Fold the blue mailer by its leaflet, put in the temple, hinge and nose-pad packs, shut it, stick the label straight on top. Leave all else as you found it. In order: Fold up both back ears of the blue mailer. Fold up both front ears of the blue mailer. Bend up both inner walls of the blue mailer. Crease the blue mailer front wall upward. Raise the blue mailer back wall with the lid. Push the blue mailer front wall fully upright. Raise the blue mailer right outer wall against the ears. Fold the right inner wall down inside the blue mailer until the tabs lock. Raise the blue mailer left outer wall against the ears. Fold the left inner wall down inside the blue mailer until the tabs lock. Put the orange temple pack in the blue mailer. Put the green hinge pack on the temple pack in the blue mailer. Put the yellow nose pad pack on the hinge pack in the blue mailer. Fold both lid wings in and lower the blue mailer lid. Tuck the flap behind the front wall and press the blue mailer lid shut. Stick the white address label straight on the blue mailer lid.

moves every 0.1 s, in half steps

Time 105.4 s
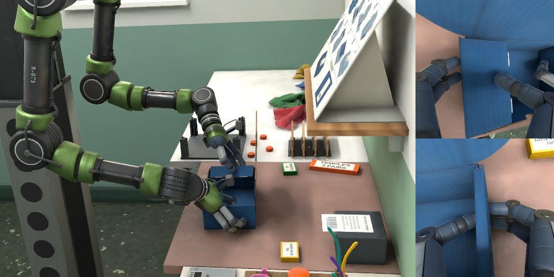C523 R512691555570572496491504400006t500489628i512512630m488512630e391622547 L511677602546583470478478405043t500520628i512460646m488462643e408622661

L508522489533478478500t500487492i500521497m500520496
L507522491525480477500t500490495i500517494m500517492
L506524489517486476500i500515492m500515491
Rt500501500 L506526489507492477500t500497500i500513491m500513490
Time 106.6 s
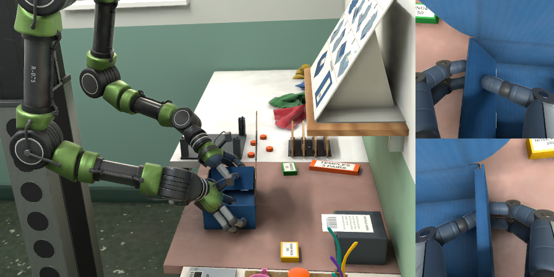C523 R512691555570572496491504400006t500489629i512512630m488513631e391622547 L514683603572569490489498401018t500505622i512470637m488471633e407620670

Lt500502502i500506499m500507499
L505512493t500502501i500504499m500505499
L515518494t500503501i500502500m500503500
L521522497498502502500t500504502i500500501m500502500
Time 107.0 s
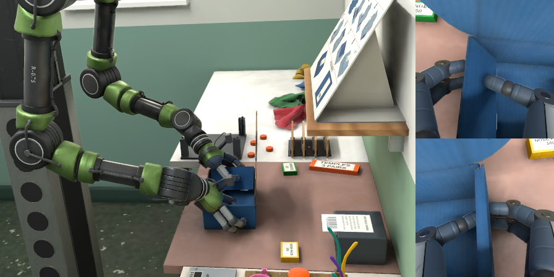C523 R512691555570572496491504400006t500489629i512512630m488513631e391622547 L514684602572569490488498401022t500509624i512469637m488470633e407621669

L518520500t500504502i500499501m500501501
L511516506496504501500t500501502i500500499m500502499
L505512507496504501500i500500497m500501498
L501508508496506501500i500501497
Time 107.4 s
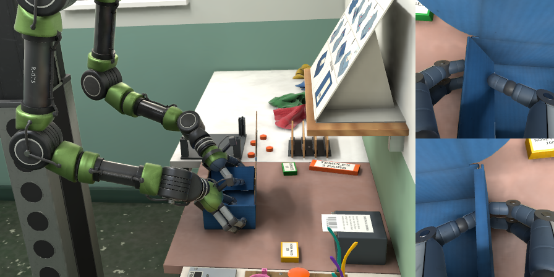C523 R512691555570572496491504400006t500489629i512512630m488512630e391622546 L517687603571569488487496401025t500512626i512469637m488470632e408621667

L501506506496504501500t500502502i500499498
L501504504496504499500t500501502i500499497m500501498
L502502502i500500498
Lm500501499
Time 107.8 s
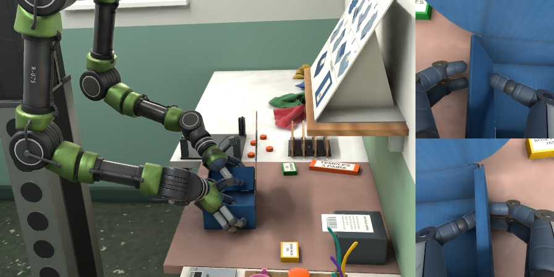C523 R512691555570572496491504400006t500489629i512512630m488512630e391622546 L517687603571569485484494401027t500513628i512468634m488471630e407621666

Lt500498500i500501499m500501500
Li500501499m500501500
Li500501499
Li500501499m500501500
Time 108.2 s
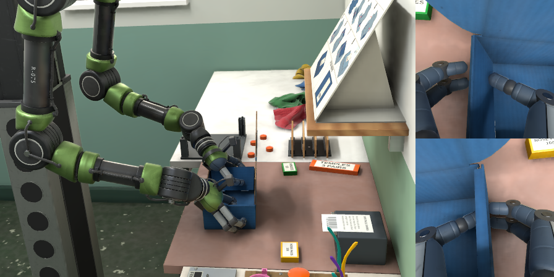C523 R512691555570572496491504400006t500489629i512512630m488513630e391622546 L516687603571569484484494401025t500513628i512470632m488472630e407621666

hold
R500500500500500500500 L500500500i500500499m500501500
Lt500498500i500500499
Rm500496498 Lt500496499i500501498m500502500
hold
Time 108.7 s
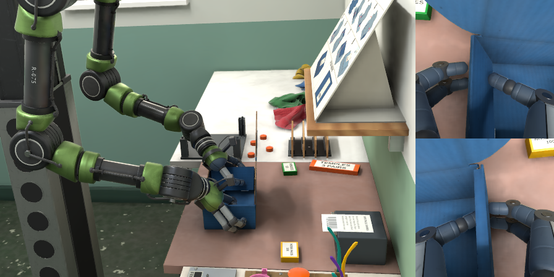C523 R512691555568573496491503400006t500489629i512512630m488512630e391622546 L516687603571569484484494401023t500512628i512470631m488473630e407621666

Li500501499
R500502502501500496500t500502499i500497499
R500506502501498492500
R500508502 L502502502
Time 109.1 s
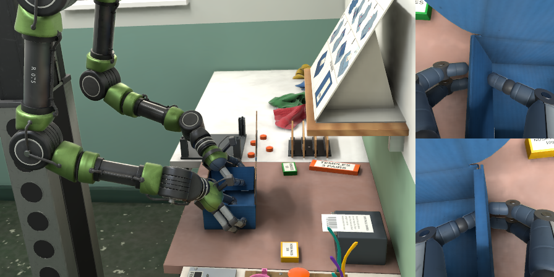C523 R512691555570572496491504400006t500489629i512512630m488512630e390622546 L516687603571569484484494401022t500512628i512471630m488473630e407621666

R500510502499498492500
hold
hold
hold
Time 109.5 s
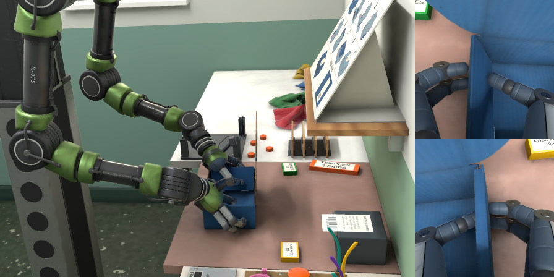C523 R512691555570571496491503400006t500489629i512512630m488512630e391622546 L516687603571569484484494401022t500512628i512471630m488474630e407621666

hold
L502500502498502502500t500496498i500501499m500502499
Lt500492496i500505498m500506498
L502500502496504501500t500487492i500509497m500510496
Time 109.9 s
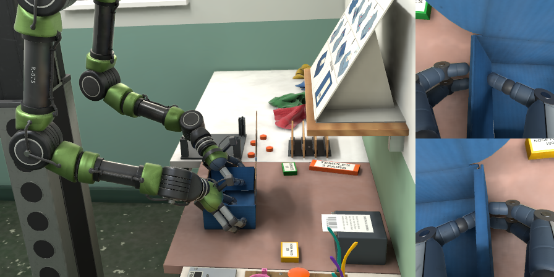C523 R512691555570572496491503400006t500489629i512512630m488512630e391622546 L516687603570569483483493402019t500511628i512474629m488475630e407621666

L502500502496504499500
Lt500487492i500508498m500511497
hold
Lt500487492
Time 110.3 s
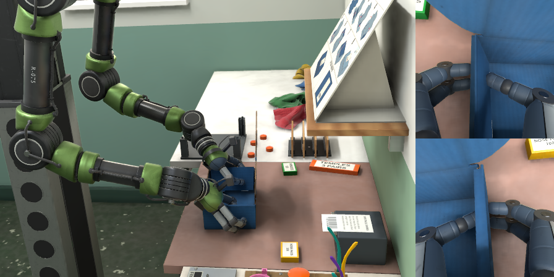C523 R512691555570572496491503400006t500489629i512512630m488512630e391622546 L516687604570569482482492402016t500509628i512476629m488476629e407621665

Li500507498m500511497
hold
hold
L500500500494508501500t500489493i500506498m500509497
L500500500488512502500t500490494i500504499m500508498
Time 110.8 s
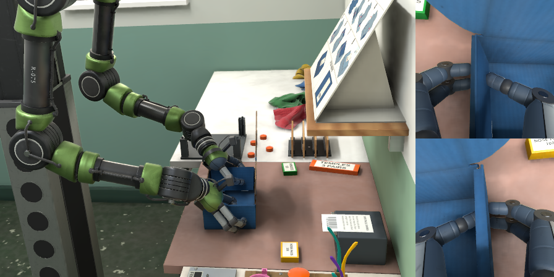C523 R512691555570572496491503400006t500489629i512512630m488512630e391622546 L516687604570569481481492402016t500509628i512476629m488476629e407621665

L500502500486514502500t500491495i500503499m500507498
L500506500486512502500t500492495i500503500m500506499
L502514500490510501500i500502500
L502522500t500492495m500505499
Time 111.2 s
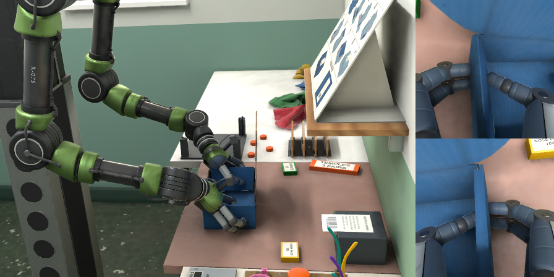C523 R512691555570572496491503400006t500489629i512512630m488512630e391622547 L516687604568568471475484405017t500509629i512476629m488476629e407621662

L502528500498502500500i500502500
L500532498502498500500t500493496
L500534500504496501500t500494497
L500532500504496503500
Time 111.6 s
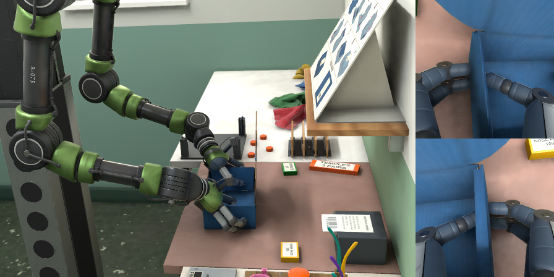C523 R512691555570571496491503400006t500489629i512512630m488512630e391622547 L516689604568567471474484405016t500508627i512475629m488475629e408622662

L500532500506494501500
L500530498506490497500
L500530498509488495500
L501530496509488493500i500501500
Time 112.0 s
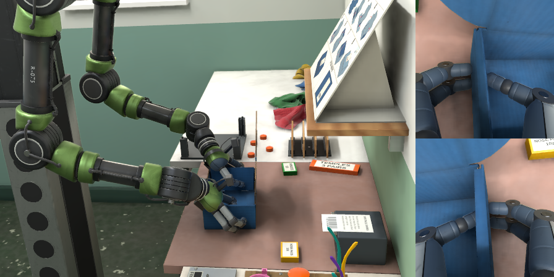C523 R512690555570571496491503400006t500489629i512512630m488512630e391622547 L516690604566570474477486404015t500509628i512477629m488477629e408622662

L503530496509486493500
Rm500497499 L503528494509486491500
hold
R500510500
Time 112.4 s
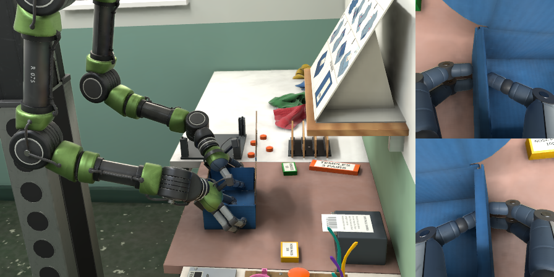C523 R512690555570571496491503400006t500489629i512512630m488513631e391622547 L516690604566571476478488403015t500510628i512477629m488479629e408622662

hold
hold
L501528492507488491500t500494497m500501500
L501528492509486491500t500495498i500499500
Lm500500501
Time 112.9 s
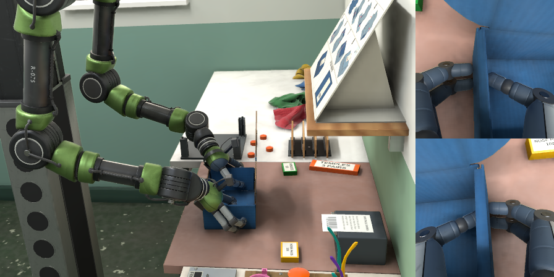C523 R512690555570571496491503400006t500489629i512512630m488512631e391622547 L516690605566571477479488403015t500510629i512477629m488479629e408622663

L501528490512486489500t500495498i500498500
L501528490512486489500t500495498m500499500
L502528488513486492500i500498501
L502530488511486491500t500495499
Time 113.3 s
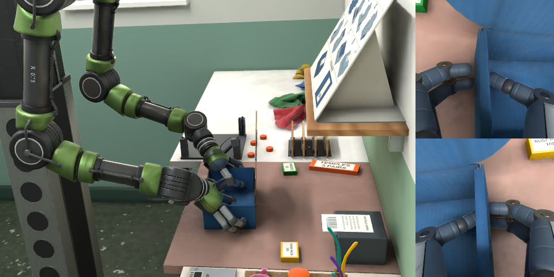C523 R512690555570571496491503400006t500489629i512512631m488512631e391622547 L516690605568571480481490402018t500511629i512475629m488478630e408622663

Lt500495498
Lt500495498
L500530486511490493500
hold
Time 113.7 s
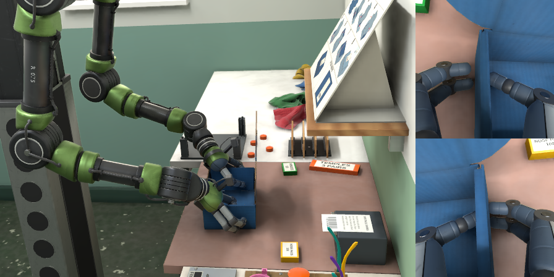C523 R512690555570571496491503400006t500489629i512512631m488512631e391622547 L517690605568570481482490402018t500512630i512475630m488478630e408622664

hold
hold
hold
hold
hold
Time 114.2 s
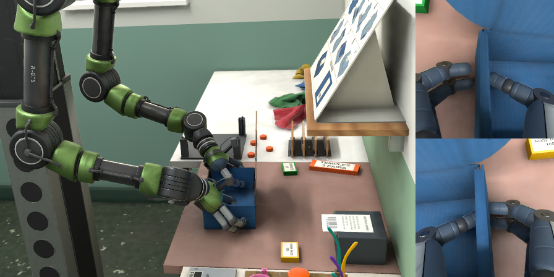C523 R512690555570571496491503400006t500489629i512512631m488513631e391622547 L517690605568570481482490402018t500511630i512475630m488478630e408622664

hold
hold
hold
hold
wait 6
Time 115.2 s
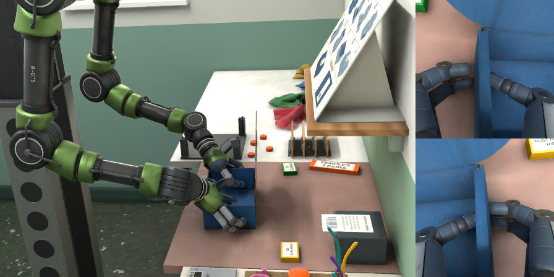C523 R512690555570571496491503400006t500489629i512512631m488512631e391622547 L516690605568571481482491402015t500508628i512475630m488478630e408622664

Lt500498499i500501500m500501500
Lt500498500
hold
hold
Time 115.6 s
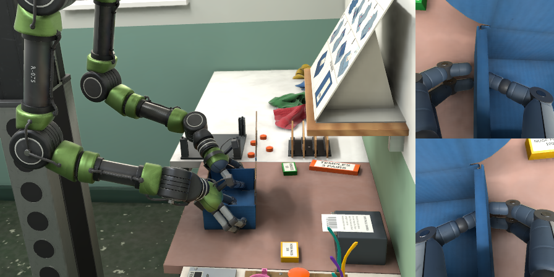C523 R512690555570571496491503400006t500489629i512512631m488513631e391622547 L516691605567572482482492402012t500506628i512475630m488479630e409622664

Li500501500m500501500
L501518492506492489500t500496498i500503499m500503499
L501506496503494490500t500493495i500506498m500505498
L500498498501496494500t500491495i500506498m500506498
L502496500505492497500t500491494i500506498m500507497
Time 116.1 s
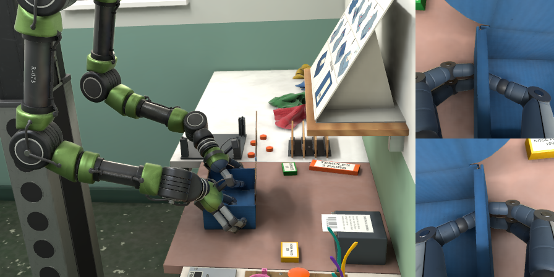C523 R512691555570572496491503400006t500489629i512512630m488512631e391622547 L516690605566572481481491402006t500503627i512480629m488480629e408622664

L502496500506492499500t500492496m500507498
L502498498506492499500i500505499m500508498
hold
Lm500508497
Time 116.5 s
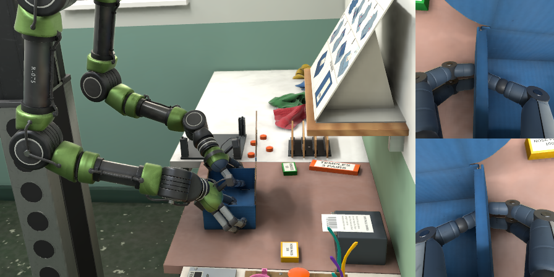C523 R512691555570572496491503400006t500489629i512512630m488512631e391622547 L516690605566573484484493402005t500503627i512481629m488481630e408622664

Lt500492495i500505498m500509496
hold
Lt500493496m500508497
L502504500503496496500t500494497i500503499m500506497
L502508500505494495500t500495498i500502500m500505498
L502514498505494491500t500496498i500501500m500504498
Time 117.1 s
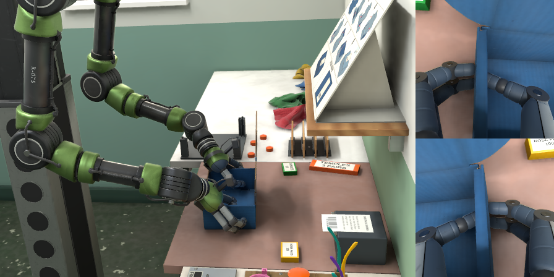C523 R512691555570572496491503400006t500489629i512512630m488512631e391622547 L516690605567573486485494401005t500503628i512481630m488481630e408622665

L500520498504494488500t500497498
L500526498i500501499
L500528498503496490500t500497499m500503499
L500528498505494491500i500499500
